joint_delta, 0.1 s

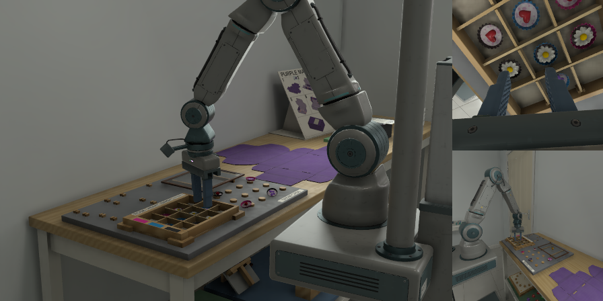R joints -2 23 6 128 -9 31 -47, 438 36 874, -2 -4 -100, 88 -47 0, 39. Torso joints 497. Base. Camera -314 1274 1374, 47 -85 -25, -87 -48 0

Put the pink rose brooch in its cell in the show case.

R564481485537475487426500 B500500500
